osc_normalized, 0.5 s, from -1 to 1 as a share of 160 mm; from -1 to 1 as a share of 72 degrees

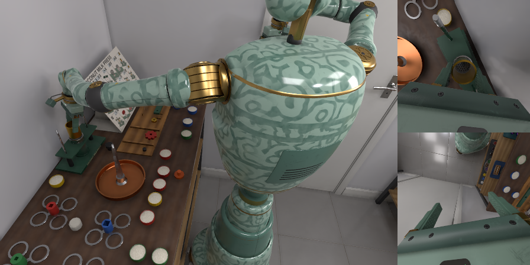R 404 -197 401, 0 0 -100, 0 100 0, 110. L 390 686 171, -11 23 -97, 90 43 0, 51. Base. Camera -535 432 892, 71 -23 -67, -28 -96 4

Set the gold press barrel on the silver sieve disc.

[0.000, 0.000, 0.000, 0.000, 0.000, 0.000, -1.00, 0.004, -0.001, -0.076, 0.000, 0.000, 0.000, 0.27, 0.000, 0.000, 0.000]
